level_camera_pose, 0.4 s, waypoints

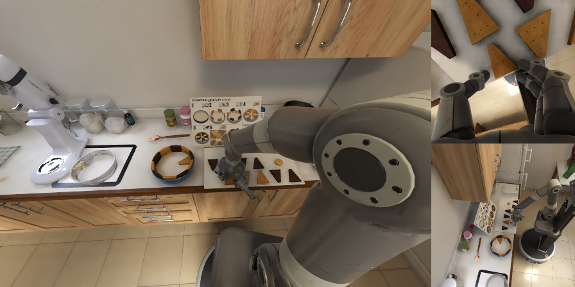R 69 650 350, 0 100 0, 88 0 -47, 55, tips 0 -40 176, 30 38 178, 0 38 178, -30 125 156. Base. Head 11 47. Camera 695, 0 73 68, 100 0 0
R517663338500600500588500453055t500500500i500500500m500500500r500500500 B500500500 E500500

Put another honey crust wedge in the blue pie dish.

R517664338500600500588500453056t500499500r500501499
